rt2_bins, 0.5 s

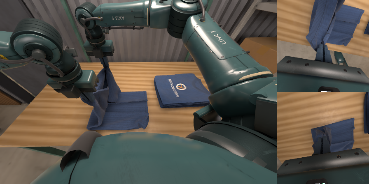R 553 -68 1048, 13 -5 -99, -43 -91 -1, 3. L 369 35 1046, 13 -7 -99, -42 -91 0, 3. Base. Head -26 49. Camera 100 -34 1322, 60 -29 -75, -43 -90 0

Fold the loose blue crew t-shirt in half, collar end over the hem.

0 124 122 122 136 124 130 255 124 122 122 133 126 128 241 128 128 128 128 128
